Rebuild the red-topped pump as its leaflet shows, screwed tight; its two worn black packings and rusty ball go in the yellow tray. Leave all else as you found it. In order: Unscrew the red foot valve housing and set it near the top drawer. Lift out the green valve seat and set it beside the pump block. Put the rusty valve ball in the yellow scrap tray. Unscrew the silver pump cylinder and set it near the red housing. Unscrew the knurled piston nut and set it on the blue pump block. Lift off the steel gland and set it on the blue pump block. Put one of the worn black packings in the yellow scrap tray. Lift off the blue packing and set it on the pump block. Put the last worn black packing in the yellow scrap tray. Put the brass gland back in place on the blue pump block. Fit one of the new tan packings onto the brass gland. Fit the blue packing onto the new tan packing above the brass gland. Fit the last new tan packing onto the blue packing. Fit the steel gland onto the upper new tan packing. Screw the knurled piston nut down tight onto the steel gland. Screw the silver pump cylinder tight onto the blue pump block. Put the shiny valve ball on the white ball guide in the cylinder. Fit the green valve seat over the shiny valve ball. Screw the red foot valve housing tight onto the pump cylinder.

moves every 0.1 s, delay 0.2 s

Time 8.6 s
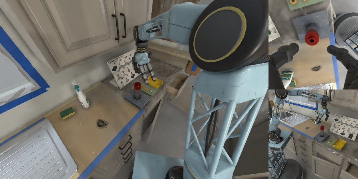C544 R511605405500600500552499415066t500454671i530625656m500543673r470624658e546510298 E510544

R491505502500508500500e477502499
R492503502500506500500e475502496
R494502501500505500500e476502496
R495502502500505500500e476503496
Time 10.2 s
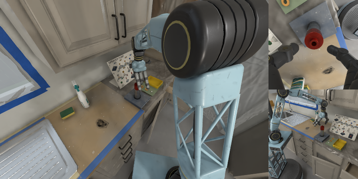C543 R509622403500600500536500407066t500454671i530625656m500543673r470624658e531512298 E510544

R500523500
R500511499t500504494m500496493
R500506499m500501501
R500502500t500501500m500499500
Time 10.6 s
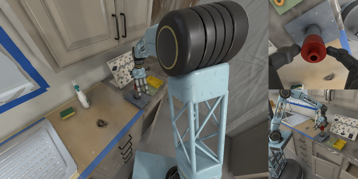C543 R509633403500600500536500407054t500460664i530625656m500538665r470624658e530514301 E510544

Rt500507504i500496504m500484496r500499501
Rt500518500i500493506m500468486r500495504
Rt500527494i500493506m500459479r500491507
Ri500492506r500492507
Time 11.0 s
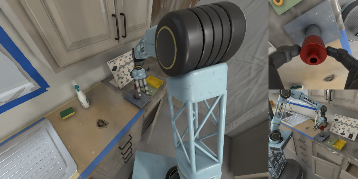C543 R509633403500600500536500407050t500462665i530622659m500536665r470622659e529514301 E510544

R500500500499490500500t500526487i500492506m500461476r500492506
R500500500499473500500i500492506r500492506
R500500500499459500500i500492505m500461477r500492505
R500499499500453500500t500525489i500492505r500492505
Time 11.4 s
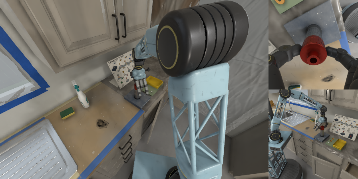C544 R509634403500600501549501413048t500464665i530612667m500535664r470612667e531513301 E510544

R500499500500452500500i500492505m500462478
R500498500500451499500i500492505r500494503
R500498500500452499500
R501498500500452500500t500526488i500496502m500462479r500496502
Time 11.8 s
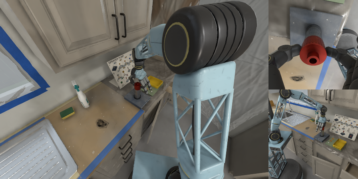C543 R509634403500600501592501462048t500463665i530603673m500535664r470604672e535513303 E510544

R501498500500452500500r500495502
R501498500500452500500
R501498500500452499500i500498501m500463480r500496502
R501498500500452500500
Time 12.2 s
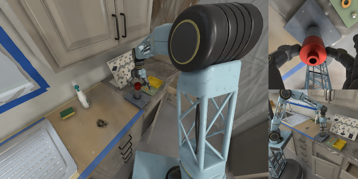C544 R509634403500600500596500527048t500463664i530599675m500535664r470597675e539513304 E510544

R501498500500452500500
R501498500501453500500
R501498500501453500500
R501498500501452500500
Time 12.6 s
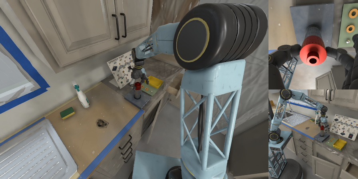C544 R508634403500600500559500581048t500463664i530597676m500535664r470596676e543513305 E510544

R502498501500452500500
R502498501501452500500
R501498501501452500500
R501498501501452500500
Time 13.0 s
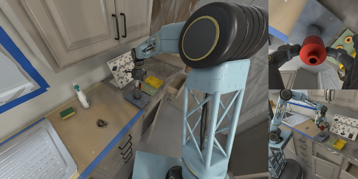C543 R508634403500600500496500600048t500463664i530597676m500535664r470596676e547513307 E510544

R501498501500453500500
R501498501500453500500
R501498501501452501500
R501498502501452501500m500463481r500499500
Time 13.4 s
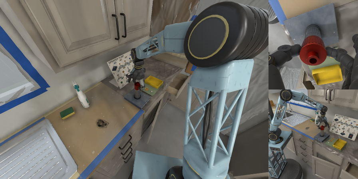C543 R508634403500600500435501576048t500463664i530597676m500535664r470596676e550514308 E510544

R501497502501452501500
R501498502500452500500
R501498502500452500500
R500497502500452500500t500527487
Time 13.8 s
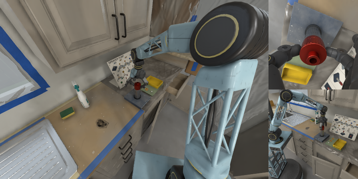C543 R508634403500600500402500519048t500463664i530597676m500535664r470594676e555514310 E510544

R500497501501453501500
R500497501501453501500
R500497501500452501500
R500497501500452500500
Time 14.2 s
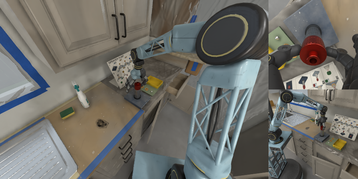C543 R509634403500600501411501455048t500463664i530597676m500535664r470594676e560515311 E510544

R500497501500452500500
R499497501500451500500
R499497501500450500500m500463482
R500497501500450501500e521508509
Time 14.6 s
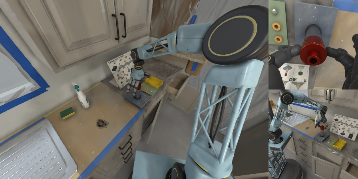C543 R509634403500600500459500409048t500463664i530597676m500535664r470594676e566517314 E510544

R500497500500450501500t500524490m500466485
R500497500500451500500t500512496m500483495
R499497500501453500500t500500501m500499500
R500497500500466500500t500500501m500500501
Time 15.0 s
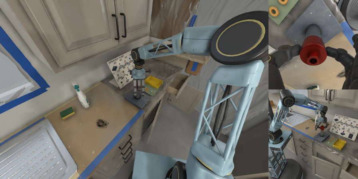C544 R509633403500600500527500404049t500463665i530597676m500535665r470594676e574520318 E510544

R500498500500484500500t500500501m500500502
Rt500500502m500500503
Rt500498503m500501504
Rt500498504m500501505
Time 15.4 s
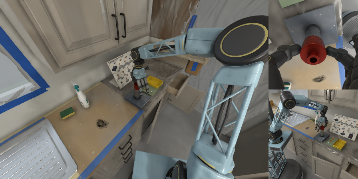C544 R509633403500600500554500416053t500461667i530597676m500538667r470594676e577522320 E510544

hold
Rt500500501i500509495m500500501r500510495
R500500499500513500500t500499499i500516491m500501499r500519489
R500500500500531500500t500499498i500516490m500502499r500520488
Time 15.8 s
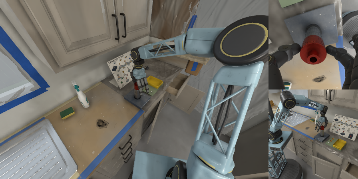C543 R509633403500600500554500416057t500458671i530599675m500539672r470597675e577522320 E510544

R499500500500544500500t500498498i500513491r500518488
R500500500500548500500r500513491
R500500500500549500500i500508494m500501500r500508494
R500499500500550500500i500505496r500504497
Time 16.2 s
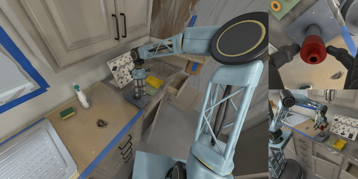C544 R509633403500600500505500400060t500457669i530615666m500541671r470621660e571519317 E510544

R500499500500550500500i500505496
R500500500500550500500i500506495
R500500500500550500500r500502498
R500500500500549500500
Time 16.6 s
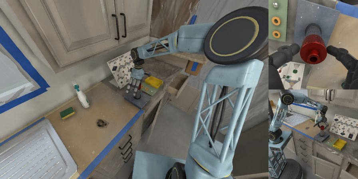C544 R508633403500600500440500420061t500457669i530621660m500541671r470623659e564517313 E510544

R500500500500548500500
R500499500500548500500i500502498
R500500500499548500500
R500500500499547500500
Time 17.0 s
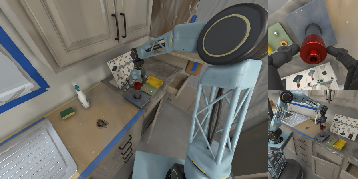C543 R508633403500600501403500476061t500456669i530623658m500541671r470623659e558515311 E510544

R501500500500547500500i500503497
R500499500500548500500i500503497
R500499500500548500500
R500500500500548500500
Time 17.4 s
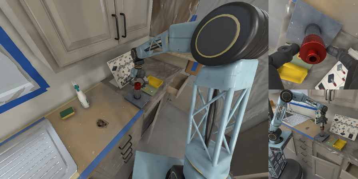C543 R508633403500600500409500541061t500456669i530623659m500541671r470623659e553514309 E510544

R501500500500547500500
R501500499500547500500
R500500500500547500500
R500500500500548500500
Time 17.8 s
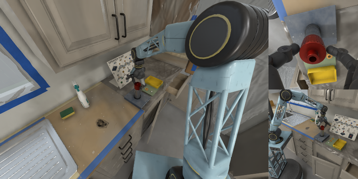C543 R509633404500600500454500589061t500456669i530622659m500541671r470623659e549513307 E510544

R500500500500548500500
R500500500500548500500
R500500500500547500500
R500499500500547500500
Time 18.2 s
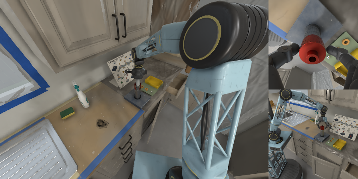C543 R509633403500600500519500598061t500456669i530622659m500541671r470623659e545513306 E510544

R501500500500548500500
R500500500500548500500
R500500499500548500500
R500500499500547500500
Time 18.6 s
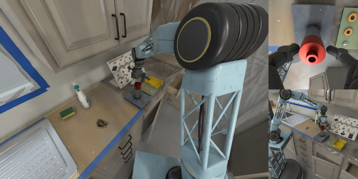C543 R509633404500600500576500565061t500456669i530622659m500541671r470623659e541513304 E510544

R500500500500547500500
R500500500499547500500
R500500500499548500500
R500500500500548500500
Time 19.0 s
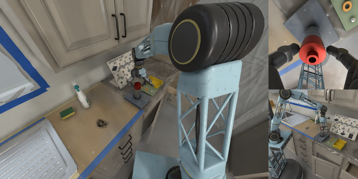C543 R509633403500600500600500505061t500456669i530622659m500541671r470623659e537513303 E510544

R500500500500548500500
R500500500500547500500
R500500500500547500500t500502497i500502498m500499497r500502498
R500500499500547500500t500505492m500496493
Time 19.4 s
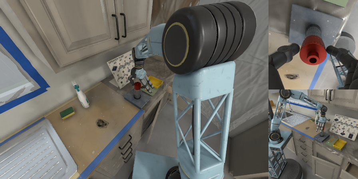C543 R509633403500600500581501442061t500456669i530622659m500541671r470623659e533513302 E510544

R500500499500544500500m500496492
R500500500499529500500i500503497m500496492
Rt500502501m500498501
Rt500503504i500501499m500492501r500499500
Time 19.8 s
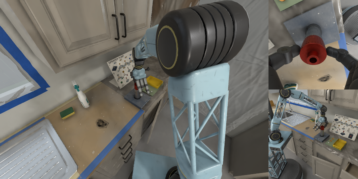C543 R509633403499600500537501407052t500461661i530621660m500537663r470622660e529513301 E510544

Rt500507504i500497502m500485499r500496503
Rt500508502i500494505m500483496r500493506
R501500500500490499500t500509499i500493505m500483492r500494504
R501501500500473499500t500510495i500495503r500495503
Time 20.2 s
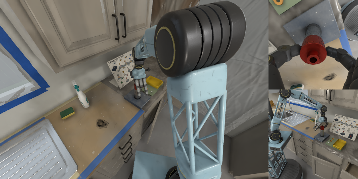C543 R509633403499600500536500407049t500463665i530615665m500535665r470615666e529514301 E510544

R501501500500459500500i500496503r500496503
R501500500500453500500i500493504r500492505
R501499501500452500500i500493504r500493504
R500499501500452500500i500496502r500497502
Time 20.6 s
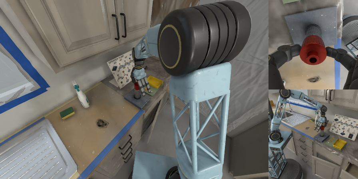C544 R509633403500600500575500433048t500463664i530609670m500534663r470609670e532513301 E510544

R500499501500452500500i500495502r500497501
R500498501500452500500i500495503m500485494r500497502
R500498501500452500500i500494503r500498501
R500498501500452500500i500495502r500497501
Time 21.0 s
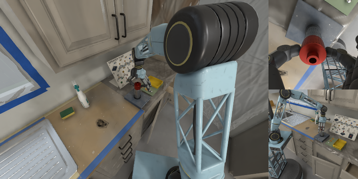C543 R509633403500600500600500494049t500462663i530601673m500534663r470602673e536513303 E510544

R500498500500452500500i500497501r500499500
R500499500500452501500i500497501r500498501
R500498500500453501500r500496502
R501498500501453500500
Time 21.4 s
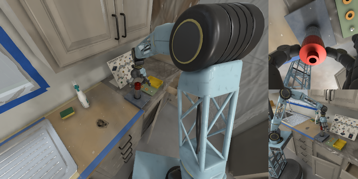C544 R509633403500600500582500558049t500462663i530596676m500534663r470600674e540513304 E510544

R500498500501452500500
R500498500500452500500
R501499501500452500500
R501498500500452500500
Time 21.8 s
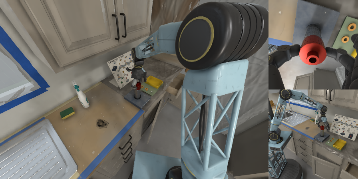C543 R508633403500600500529500596049t500462663i530595676m500534663r470596676e544513305 E510544

R501498500501452500500e514500504
R501499500500453500500
R501498500500453500500t500511496m500486495r500499500
R501498500500452500500
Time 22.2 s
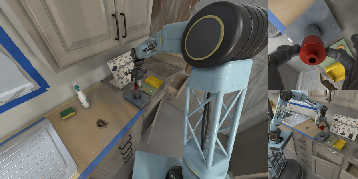C544 R508633403500600500464500593049t500462664i530595676m500534663r470596676e549513307 E510544

R501498500500452501500
R501498500500452501500
R501498501500452500500
R501498501501452500500
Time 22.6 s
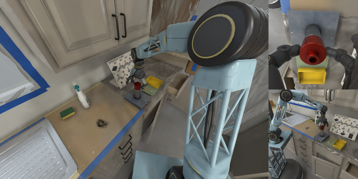C543 R508633403500600500414500551049t500462663i530595676m500534663r470595676e553514309 E510544

R501498501500453500500
R501498500500453500500
R500498501500452500500
R500498500500452501500
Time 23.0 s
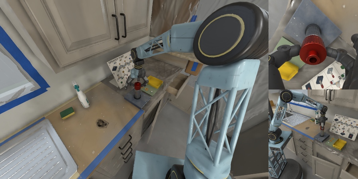C543 R508633403500600500401500487049t500463663i530595676m500535663r470595676e558515311 E510544

R501498501500452501500
R501498501500452500500
R500498500501452500500
R500498500500451500500
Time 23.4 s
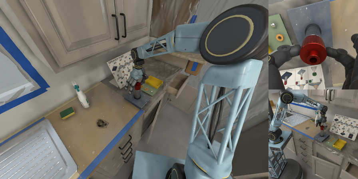C543 R509633403500600500431500428049t500463663i530595676m500535663r470595676e563516313 E510544

R500498500500450500500
R500498500500450500500
R500498500501451500500t500509496m500486496r500499500
R500498500500451500500t500504498m500494498
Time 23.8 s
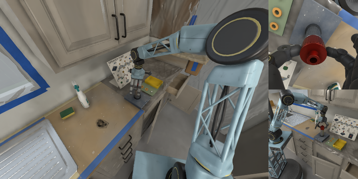C544 R509633403500600500493500400049t500463663i530595676m500535663r470595676e570518316 E510544

R501498500500453500500t500500501m500500501r500501500
R501498500500466500500t500499501m500500501r500501500
R501498500500484501500t500499502m500500502
Rt500499502m500500502
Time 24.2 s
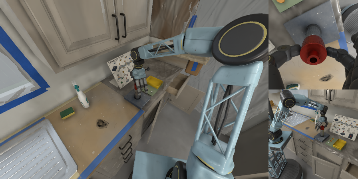C544 R509633403500600500551500414052t500461664i530595676m500537665r470596676e576522319 E510544

R500500500500500500500t500499503m500501504
Rt500498504m500503506
R499500499m500502505
Ri500511494m500501502r500511494
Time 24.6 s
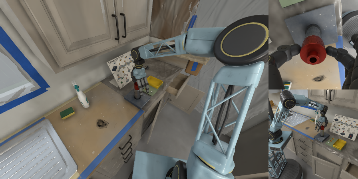C543 R509632403500600500555500416056t500459668i530595676m500539669r470596676e577522319 E510544

R500500500500501500500t500499499i500519489m500501499r500517491
R500500500500513500500t500499499i500520488m500501499r500522486
R500500500500531500500t500499499i500518488r500516489
R500500499500544500500t500499499m500501500r500511491
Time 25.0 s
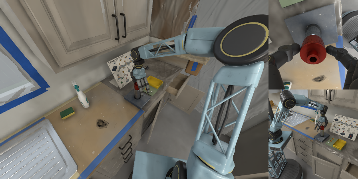C544 R509633403500600500550500413060t500458669i530611667m500541671r470612667e576522319 E510544

R500500500500549500500i500507494r500507494
R500500500500550500500i500504497
R500500500500550500500
R499499500500549500500
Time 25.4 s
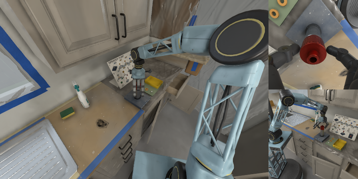C544 R509633403500600500487500401061t500457669i530623658m500541671r470623658e569518315 E510544

R500500500500548500500r500501499
R500500500499548500500
R501500500499548500500
R500499500500548500500
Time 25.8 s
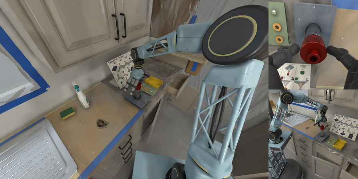C543 R508633403500600500428500431061t500457669i530624657m500541671r470624657e562516313 E510544

R500499500500548500500
R500500500500547500500
R500500501500547500500
R500500500500547500500
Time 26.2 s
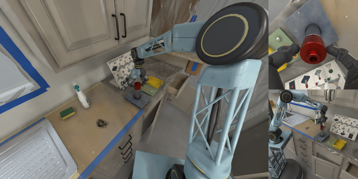C543 R509632403500600500400500491061t500457668i530624657m500541671r470625657e557515310 E510544

R500499499500548500500
R501500500500548500500
R501500500499548500500
R500500500499547500500
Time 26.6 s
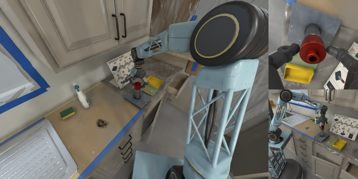C543 R509632403500600501416500555061t500457668i530624657m500541671r470625657e552514308 E510544

R500500500500547500500
R500500500500548500500
R500500499500548500500
R500500500500548500500
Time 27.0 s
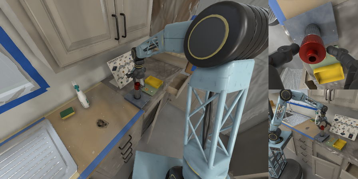C543 R509633404500600500468500595061t500457668i530624657m500541671r470625657e548513307 E510544

R500500500500547500500
R500500500500547500500
R500500500500547500500
R500500500500548500500
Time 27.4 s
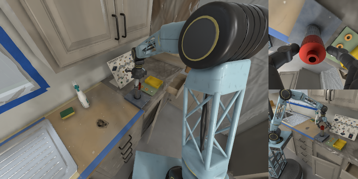C543 R509633403500600500533500594061t500457668i530624657m500541671r470625657e544513305 E510544

R500499500499548500500
R501500500499548500500
R500500500500547500500
R500500499500547500500
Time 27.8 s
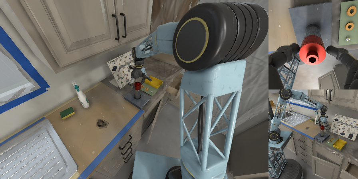C543 R509632404500600500585500553061t500457668i530624657m500541671r470625657e540513304 E510544

R500499499500547500500
R500500500500548500500
R500500500500548499500
R500500500499548500500
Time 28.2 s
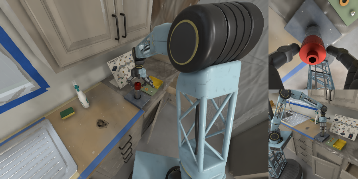C544 R509632403499600500599501490061t500457668i530624657m500541671r470625657e536513302 E510544

R500500500499547500500
R501500500500547500500t500501498m500499498
R500500499500547499500t500505492m500495492
R499500499500545500500
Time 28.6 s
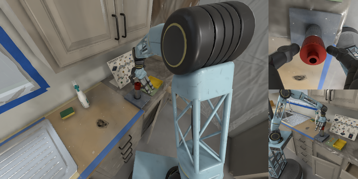C544 R509632403500600500572500430061t500457668i530624657m500541670r470625657e532513301 E510544

R500500500500531500500m500496492
Rt500501497m500501500
Rt500501502m500497500
R500500500t500502505i500497503m500490499r500495504
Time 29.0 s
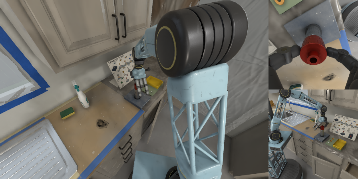C543 R509632403500600501535501406052t500461660i530624657m500537662r470625657e529513300 E510544

Rt500507504i500493506m500484495r500493506
R500500500500492500500t500509501i500493506m500483494r500493506
R500500501500475500500t500510499i500492506m500483492r500492506
R500500501500460500500t500510495i500492506m500483491r500492506
